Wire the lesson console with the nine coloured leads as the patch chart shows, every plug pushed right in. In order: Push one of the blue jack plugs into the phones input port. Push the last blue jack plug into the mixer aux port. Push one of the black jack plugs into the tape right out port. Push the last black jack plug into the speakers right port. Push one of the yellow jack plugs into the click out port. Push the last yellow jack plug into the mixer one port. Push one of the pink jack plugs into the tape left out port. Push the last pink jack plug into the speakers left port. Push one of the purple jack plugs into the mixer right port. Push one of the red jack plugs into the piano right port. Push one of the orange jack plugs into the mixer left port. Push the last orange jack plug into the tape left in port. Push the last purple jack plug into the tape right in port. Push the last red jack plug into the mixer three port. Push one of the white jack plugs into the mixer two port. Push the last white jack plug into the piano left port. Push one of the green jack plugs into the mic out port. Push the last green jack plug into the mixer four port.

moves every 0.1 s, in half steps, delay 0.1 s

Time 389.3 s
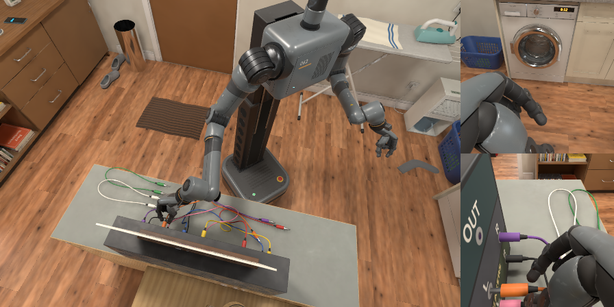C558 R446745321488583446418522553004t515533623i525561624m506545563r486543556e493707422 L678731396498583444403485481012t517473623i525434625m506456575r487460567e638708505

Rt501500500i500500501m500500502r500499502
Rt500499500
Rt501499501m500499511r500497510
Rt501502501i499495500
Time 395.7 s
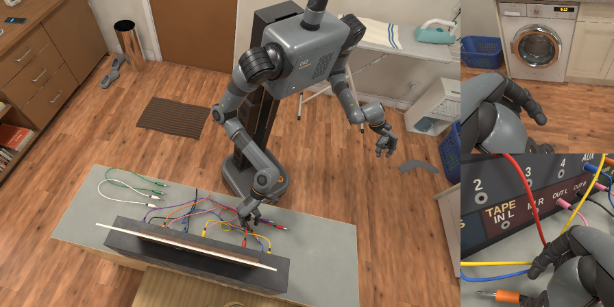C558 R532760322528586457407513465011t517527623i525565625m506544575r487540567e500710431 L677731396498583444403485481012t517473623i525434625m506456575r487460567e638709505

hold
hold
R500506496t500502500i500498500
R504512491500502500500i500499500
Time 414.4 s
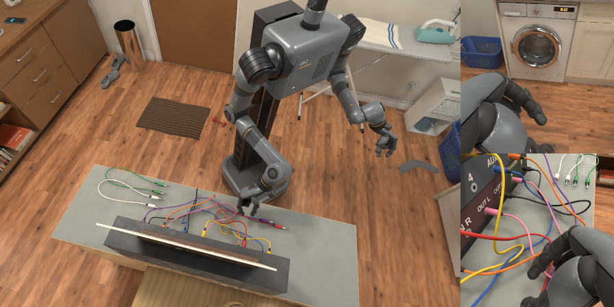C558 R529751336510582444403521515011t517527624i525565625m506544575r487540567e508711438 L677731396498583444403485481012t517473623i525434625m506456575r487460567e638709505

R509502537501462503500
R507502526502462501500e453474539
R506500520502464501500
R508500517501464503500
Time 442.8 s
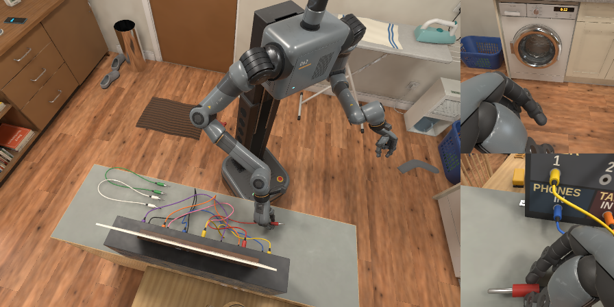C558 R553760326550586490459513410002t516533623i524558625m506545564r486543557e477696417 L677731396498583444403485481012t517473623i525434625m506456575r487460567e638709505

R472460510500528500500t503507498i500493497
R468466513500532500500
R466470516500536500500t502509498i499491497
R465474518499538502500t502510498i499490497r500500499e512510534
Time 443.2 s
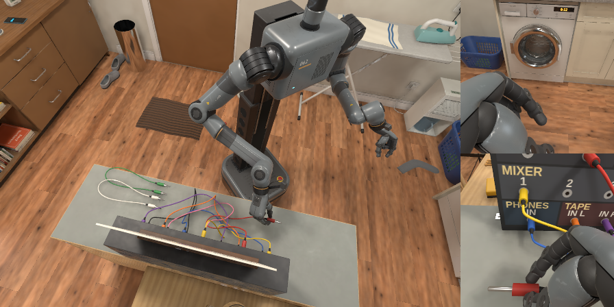C558 R547752328547586480441514420002t517533623i524558625m506545564r486543558e478697425 L677731396498583444403485481012t517473623i525434625m506456575r487460567e638709505

R464476515499538502500t502512497i499488496m500500499e515510529
R464478515500538500500t503513496i499487495e518512528
R466476516500538500500t503514495i499486494e520512525
R465476518499538502500e522514521
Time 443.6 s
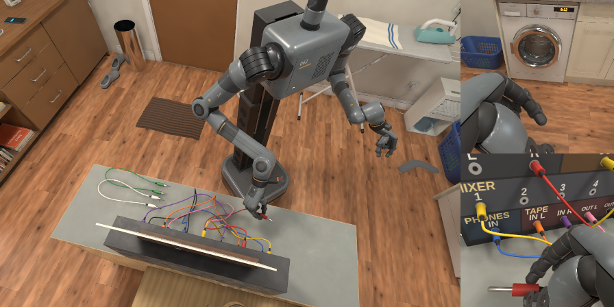C558 R539747331540586468421514440001t516534623i524557625m506545563r486543557e481699431 L677731396498583444403485481012t517473623i525434625m506456575r487460567e638709505

R466476516499538502500e523514520
R466476516500538500500e525514513
R466476512500538500500
R464480508502538501500
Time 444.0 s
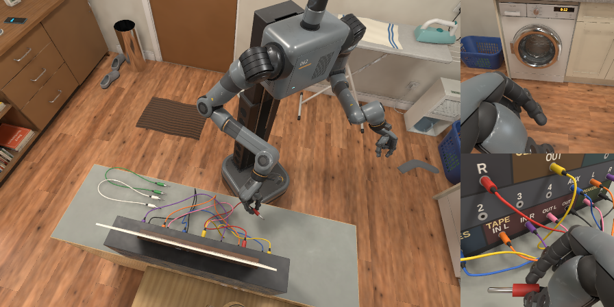C558 R531741334529586458407514465001t516534623i524557625m506545563r486543557e486702435 L677731396498583444403485481012t517473623i525434625m506456575r487460567e638709505

R462484504502538501500
R461486498499536502500
R467488496499530502500t504510498i499491497
R474492495502524501500t503508498i499492497e514510485
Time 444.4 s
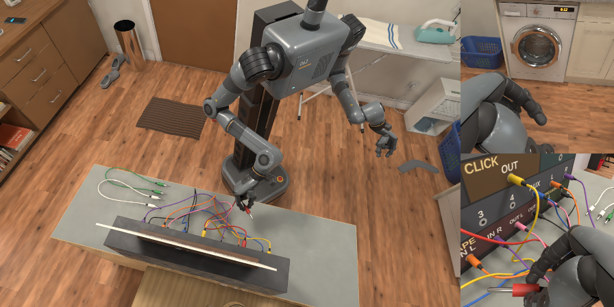C558 R522738334516586452401513491001t516534623i524557625m506545563r486543557e492706435 L677731396498583444403485481012t517473623i525434625m506456575r487460567e638709505

R485496497502514501500t503506498i499494498
Rm500500501
Rr500500501
hold
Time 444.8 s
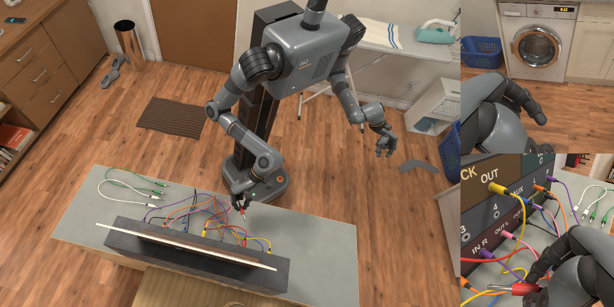C558 R520737333512586451401513499002t517533623i524557625m506545564r486543557e493706433 L677731396498583444403485481012t517473623i525434625m506456575r487460567e638709505

R500500500500502500500
R489498498500508500500
R479494496500518500500
R471492493502526501500
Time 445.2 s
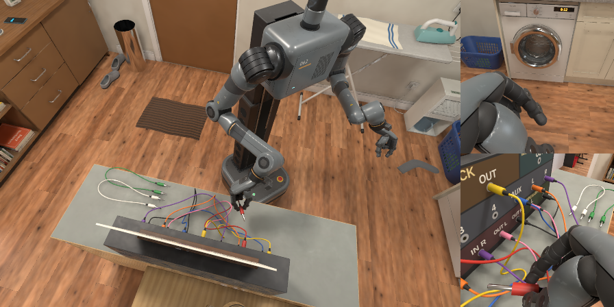C558 R518737333510586451401513504002t517533623i524557625m506545564r486543558e494707432 L677731396498583444403485481012t517473623i525434625m506456575r487460567e638709505

R465490492503532499500e539518480
R465494484503532499500e551522476
R470498476503530502500
R478502464503528502500t501508498m500500501
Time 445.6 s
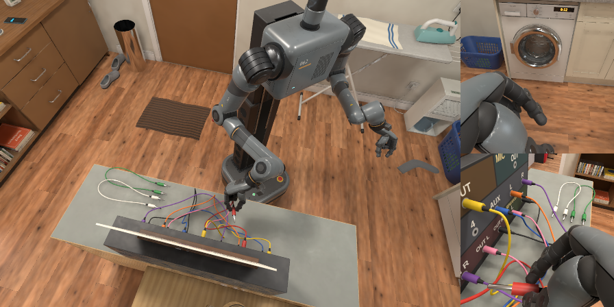C558 R510735330499587451404513526002t517533623i524557625m506545564r486543558e503711427 L677731396498583444403485481012t517473623i525434625m506456575r487460567e638709505

R483506456502524501500t501507499e538510444
R491516454503518499500e541506448
R499524454503516499500t502508498e541504451
R505528463502512501500e536502459
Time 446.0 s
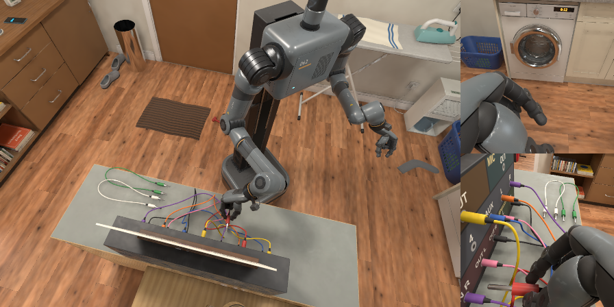C558 R507737321491588454410512542002t517533624i524557625m506545565r486543558e512713415 L677731396498583444403485481012t517473623i525434625m506456575r487460567e638709505

R510530473502508501500t502509497i499492497m500500499e524500470
R508524484502506501500t500507498r500500499
R504516491i499492498
R500508496t501506499r500499500
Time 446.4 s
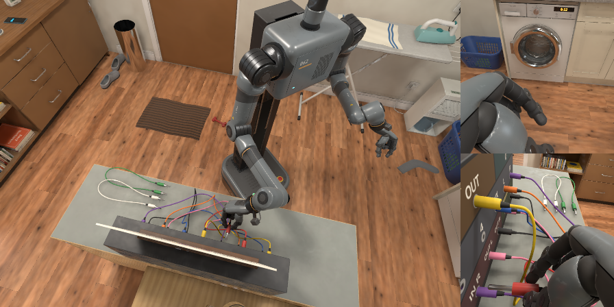C558 R509743315487589456413511548001t516533623i524558625m506545564r486543557e516713410 L677731396498583444403485481012t517473623i525434625m506456575r487460567e638709505

Rm500500501
Rt502507498
hold
hold
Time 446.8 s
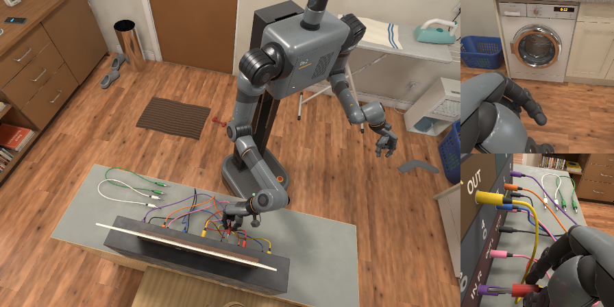C558 R509744315487589456413511548002t516533624i524557625m506545565r487542557e516713410 L677731396498583444403485481012t517473623i525434625m506456575r487460567e638709505

R499500494500502500500
R498498489497504501500
R496498481496506500500
R495498478496508500500
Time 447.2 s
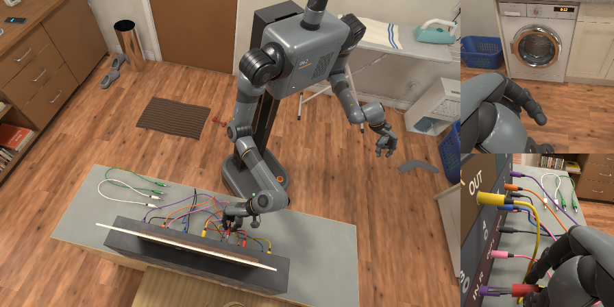C558 R508743313486588455414512549002t516533623i524557625m506545565r487542557e516712408 L677731396498583444403485481012t517473623i525434625m506456575r487460567e638709505

R497498479
R497498482499502502500
R497500486
R497500491
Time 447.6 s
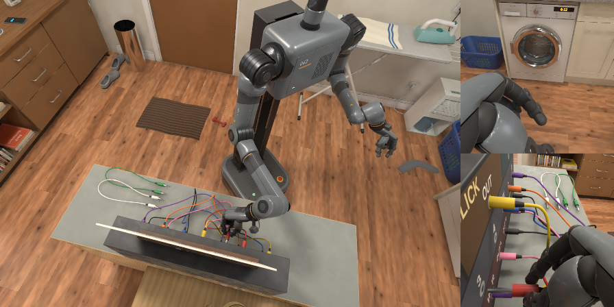C558 R507743309485588454415512552002t516533623i524557625m506545565r487542557e517712404 L677731396498583444403485481012t517473623i525434625m506456575r487460567e638709505

hold
hold
R500498500
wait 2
R500500500
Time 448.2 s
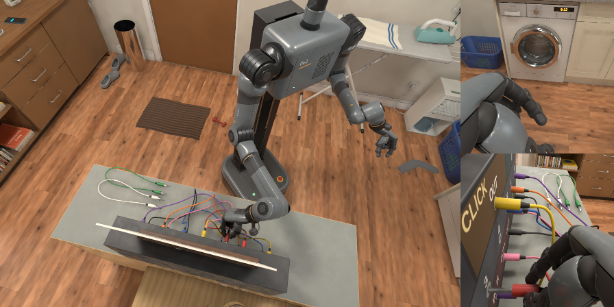C558 R507743308485588454415512552002t516533623i524557625m506545565r487542557e517711403 L677731396498583444403485481012t517473623i525434625m506456575r487460567e638709505

R499500497
R498502492
R498502489e514500493
R498502489e519502493
R501502491e515500495
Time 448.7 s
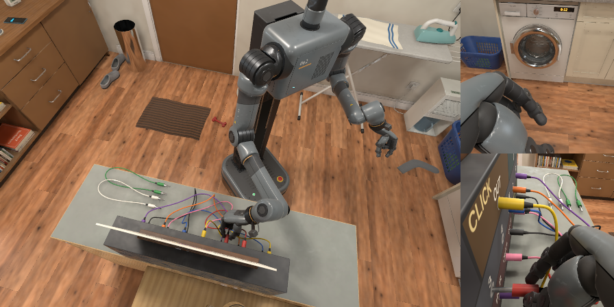C558 R507743306485588454415512552002t516533623i524557625m506545565r487542557e520711402 L677731396498583444403485481012t517473623i525434625m506456575r487460567e638709505

hold
hold
R498500499t501508499i499492497
hold
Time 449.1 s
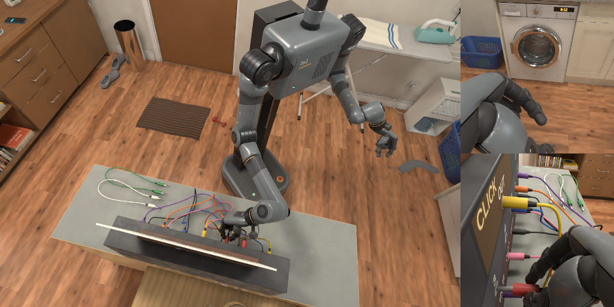C558 R507743305485588454415512552001t516533623i524557625m506545565r487542557e520711402 L677731396498583444403485481012t517473623i525434625m506456575r487460567e638709505

R499500497t502510498i499490496m500500499
Rt503511497i499489496r500501500
R500500496t503511496i499488495
R500500493t503514496i499486495m500500499r500501499
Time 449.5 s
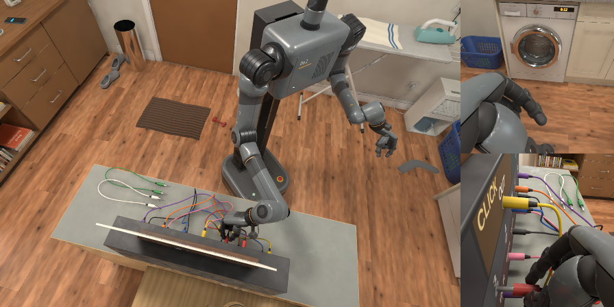C558 R507743305485588454415512552001t515534624i524557625m506545564r487542557e520711401 L677731396498583444403485481012t517473623i525434625m506456575r487460567e638709505

R500500488t504515495i499484493
R500498486t504517494i498482492
R500500486t505518494i498480491
R499502490t505520493i498478490
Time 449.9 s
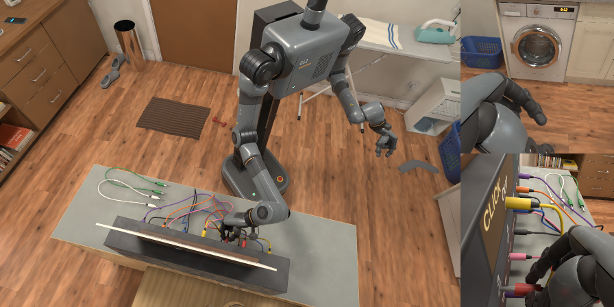C558 R506743304484588454415512552000t514535623i524557625m506545564r486543556e521711400 L677731397498583444403485481012t517473623i525434625m506456575r487460567e638709505

hold
Rt506520493
hold
Rt506517494i499481492
R501502498t506515495i499483493
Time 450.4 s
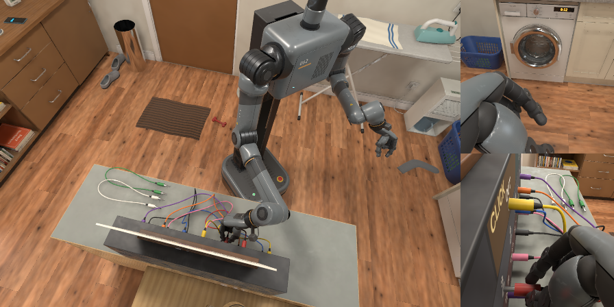C558 R506743303484588454416512552000t514536623i524557625m506545564r486543556e521711400 L677731396498583444403485481012t517473623i525434625m506456575r487460567e638709505

R500502500t503507498i499491497
Rt499500500i500499500
Rt499499500i500501500
Rt500499500i500501500
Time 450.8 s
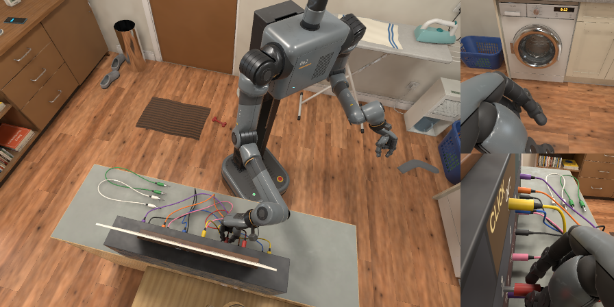C558 R506743303484588454415512552002t514534623i525559626m506545564r486543556e521711400 L677731396498583444403485481012t517473623i525434625m506456575r487460567e638709505

Rt500498499i500501499
Rt500497500i500502500
Rt500497500i500503499
Rt500499500
hold
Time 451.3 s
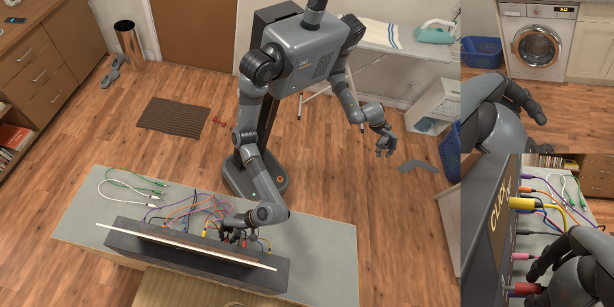C558 R506743303485588454415512552006t514531623i525561625m506545564r486543556e521711400 L677731396498583444403485481012t517473623i525434625m506456575r487460567e638709505

Rt501500500m500499504r500499504
R501500506498502499500t502500500m500500506r500497506
R502500511495504497500m500500506r500497507
R501502517490506494500m500500506r500499505
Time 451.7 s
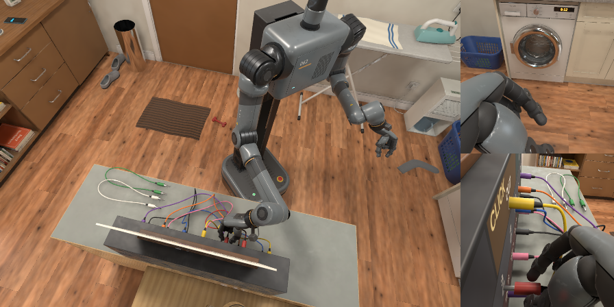C558 R507743304485587454416513552006t515531623i525562625m506544568r487541561e521711401 L677731396498583444403485481012t517473623i525434625m506456575r487460567e638709505

R503504521488506492500t501499500m500499505r500500504
R503506521488506492500m500499504
R503506514492506495500r500500502
R502506508495504497500m500500501
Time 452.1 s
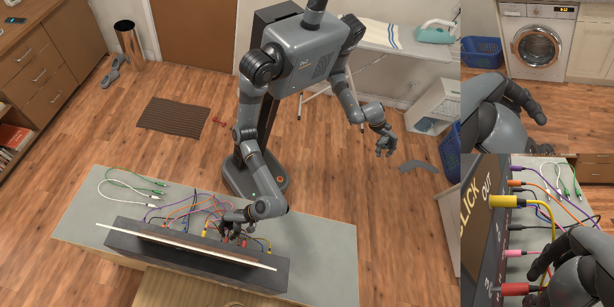C558 R507744308487584447419522555006t516530623i525562625m506543574r487540566e522713407 L677731396498583444403485481012t517473623i525434625m506456575r487460567e638709505

hold
hold
Rt501501500i500498500
Rt501503500i500496500
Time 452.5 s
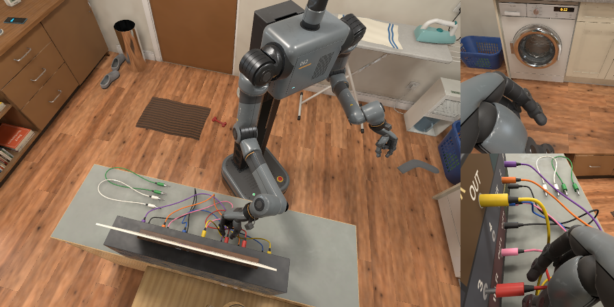C558 R507745308488583446420524555006t517530623i525562625m506544575r487540567e522713408 L677731396498583444403485481012t517473623i525434625m506456575r487460567e638709505

hold
Rt500503500i500496500
Rt500503500i500496500
Ri500496500
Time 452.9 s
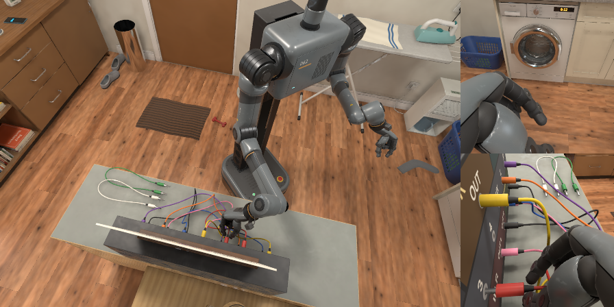C558 R507745308488583446420524555001t517534623i524558625m506544575r487540567e522713408 L677731396498583444403485481012t517473623i525434625m506456575r487460567e638709505

Rt500503500i500495500
Rt500503500i500495500
Rt500501500i500498499
Rt501505498i500494497m500500498r500500498
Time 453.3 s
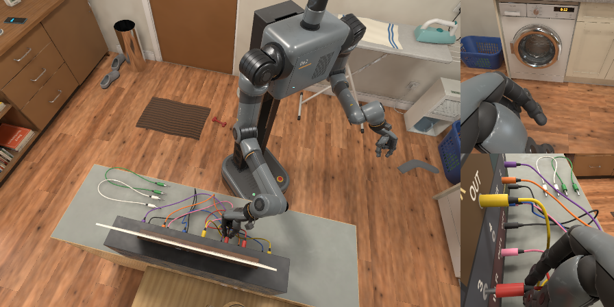C558 R507745308488583446420524555000t517535624i524555626m506544575r487540567e522713408 L677731396498583444403485481012t517473623i525434625m506456575r487460567e638709505

Rt501511497i499488495m500500497r500500497
Rt501512497m500500497
Rt501511497m500500497r500500497
Rm500500497r500500497
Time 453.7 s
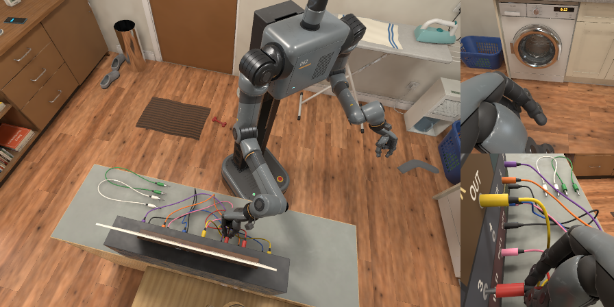C558 R507745308488583446420524555000t516537623i524554625m506544571r487540563e522713408 L677731396498583444403485481012t517473623i525434625m506456575r487460567e638709505

Rm500500497r500500497
Rm500500497r500500497
hold
Rt502512496i499487495m500500497r500501497
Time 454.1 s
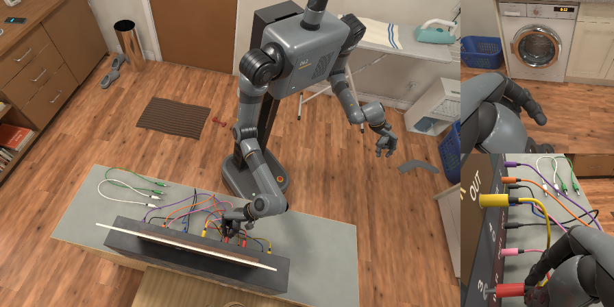C558 R507745308488583446420524555000t516537623i524554625m506544567r487540560e522713408 L677731396498583444403485481012t517473623i525434625m506456575r487460567e638709505

R499498497t502518493i498481491m500500497
R499498494t502519493i498480491
R499498490t503519493m500501498r500501499
R498498484
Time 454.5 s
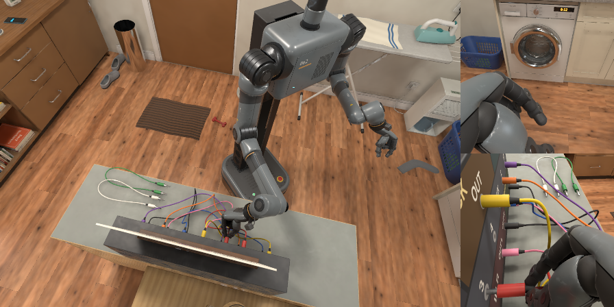C558 R507744308487584447420524556000t515538623i524553625m506544564r487541557e522713407 L677731396498583444403485481012t517473623i525434625m506456575r487460567e638709505

R499500480i498480490r500501499
R500500478
R499500476
R498502473
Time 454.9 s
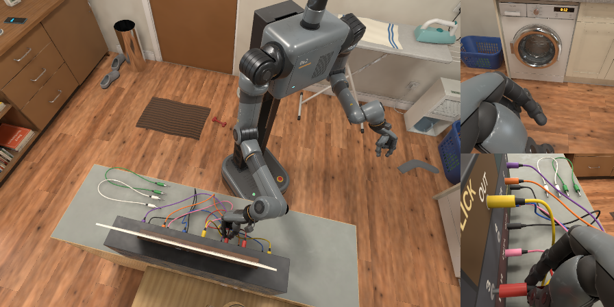C558 R507744306487584447420523556000t514539622i524554625m506545564r486542557e522712405 L677731397498583444403485481012t517473623i525434625m506456575r487460567e638709505

R497502475
R500502478
hold
hold
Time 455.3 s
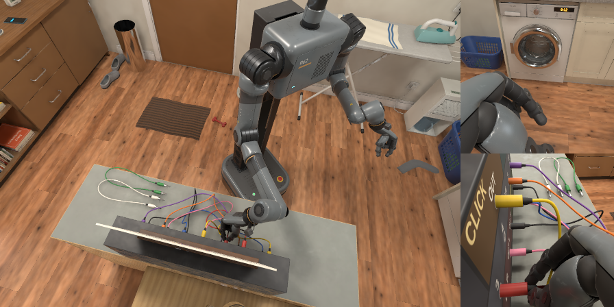C558 R507744304487584447421523556000t513540622i524555625m506545564r486542557e522712402 L677731397498583444403485481012t517473623i525434625m506456575r487460567e638709505

hold
R500502488
R503502495
R502502497t505510497i499486494m500500502r500500502
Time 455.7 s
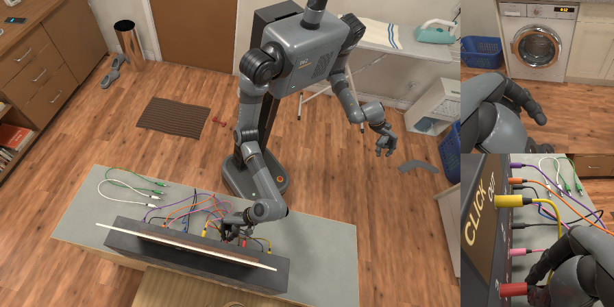C558 R507744304487584447421523556000t514540622i524555625m506545564r486542557e522712403 L677731397498583444403485481012t517473623i525434625m506456575r487460567e638709505

Rt503497500i500500498m500499507r500498506
Rt503489501i501510499m500500508r500499506
Rt502487501i501511500m500500506r500499506
Rt502488501i501510500m500500505r500499505
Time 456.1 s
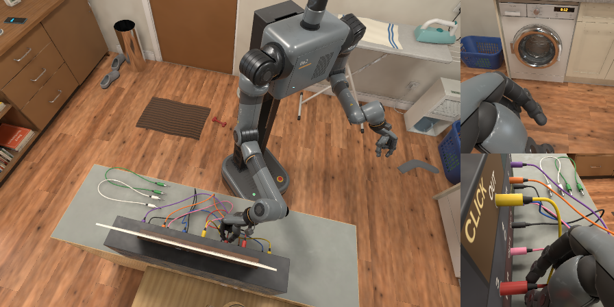C558 R507744304487583446420524555006t517531623i525563625m506544571r487541563e522712403 L678731396498583444403485481012t517473623i525434625m506456575r487460567e638709505

Rt500495500i500504500
R499500502t500499500
Rt500501500i500499500 L500500500
Rt500501500
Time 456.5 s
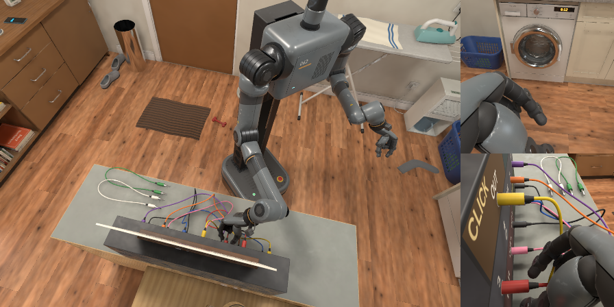C558 R507744304488583446420524555012t517526623i525566625m506544575r487540566e522712403 L677731396498583444403485481012t517473623i525434625m506456575r487460567e638709505

hold
R502500501
R502500504
R502494508
R503486514
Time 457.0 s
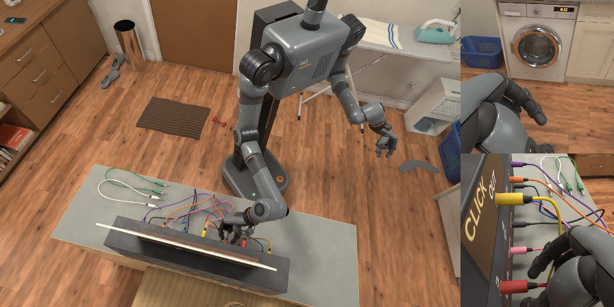C558 R507744304488583446420524555012t517527623i525566625m506544575r487540566e522712404 L677731396498583444403485481012t517473623i525434625m506456575r487460567e638709505

R504472527
R506460539e492506531
R501452553500496500500e485508542
R493448562500490500500
